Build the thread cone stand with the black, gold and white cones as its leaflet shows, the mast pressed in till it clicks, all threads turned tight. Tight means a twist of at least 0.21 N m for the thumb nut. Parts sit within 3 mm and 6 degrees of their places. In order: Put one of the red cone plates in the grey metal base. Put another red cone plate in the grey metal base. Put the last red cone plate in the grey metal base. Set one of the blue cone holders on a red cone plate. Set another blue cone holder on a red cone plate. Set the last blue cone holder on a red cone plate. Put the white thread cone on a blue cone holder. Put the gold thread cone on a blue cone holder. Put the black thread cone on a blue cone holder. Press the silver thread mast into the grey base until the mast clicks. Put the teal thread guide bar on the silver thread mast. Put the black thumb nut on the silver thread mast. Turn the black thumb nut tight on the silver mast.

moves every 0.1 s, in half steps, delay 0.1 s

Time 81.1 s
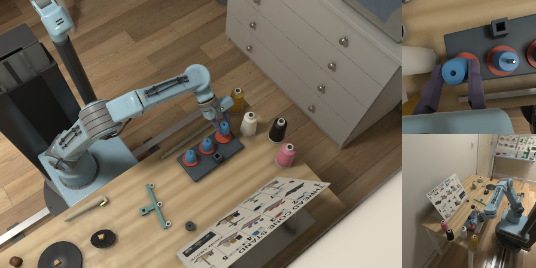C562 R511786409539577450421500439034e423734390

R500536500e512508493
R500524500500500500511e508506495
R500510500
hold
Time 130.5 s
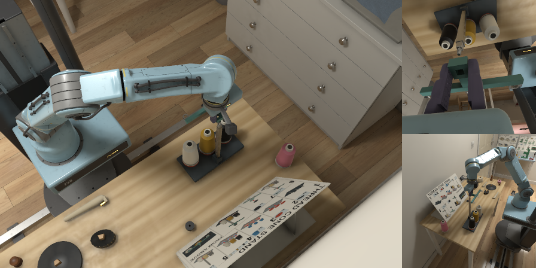C562 R504733390500600500421500439022e424678375

hold
hold
R503502498
R507504496
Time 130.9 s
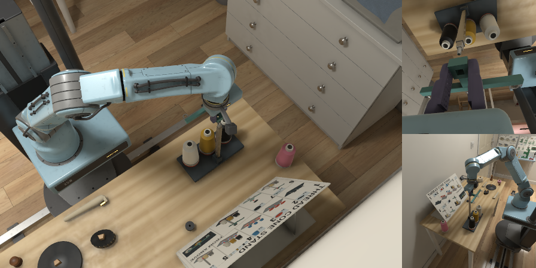C562 R504733390500600500420500439022e424678375

R507506493e508510490
R506508494
R504510495
R502510499
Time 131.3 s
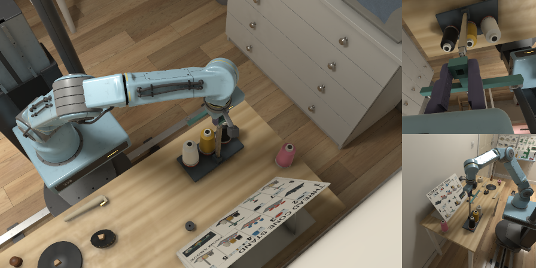C562 R506734389500600500420500439022e425680374

R500510500
R500510500
R500510500
R500510500
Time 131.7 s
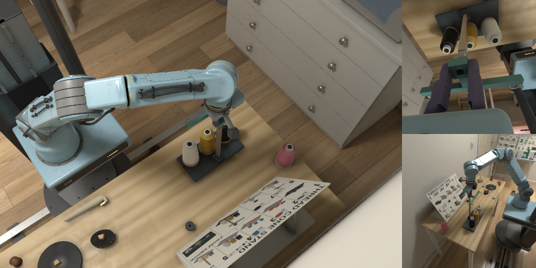C562 R506736389500600500420500439022e426680373

R500510500
R500510500
R500512500
R500512500
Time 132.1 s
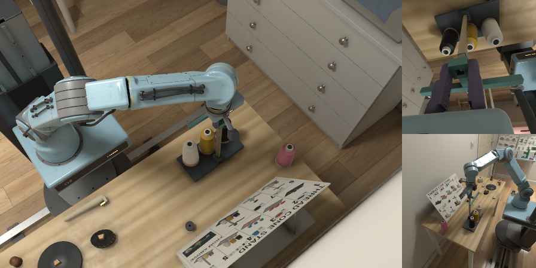C562 R506739389500600500420500439022e426681373

R500510500
R500512500
R502512499
R500510500
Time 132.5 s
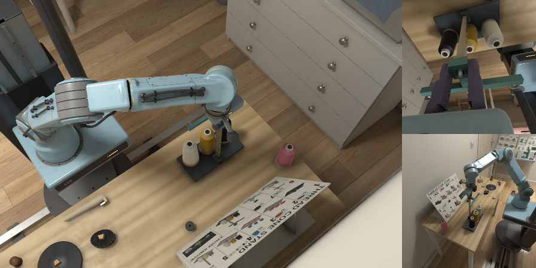C562 R506741389500600500420500439022e426681372

R501510502
R501512502
R500512500
R500500500
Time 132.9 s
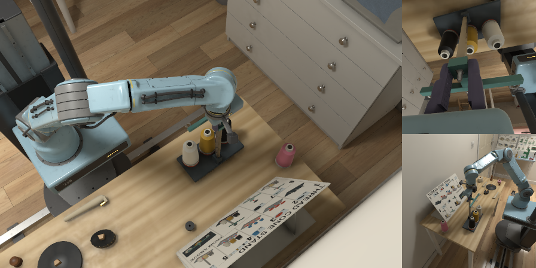C562 R506743389501600500420500439022e426681372

hold
hold
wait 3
R501500502500500500511
hold
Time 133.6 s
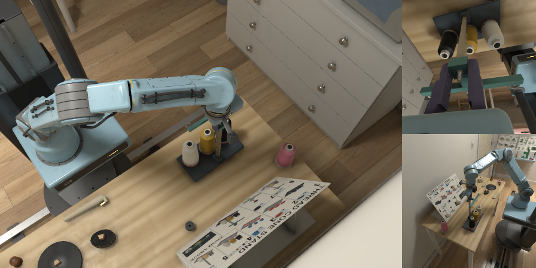C562 R506743389500600500420500439022e426681372

hold
hold
hold
R500488500
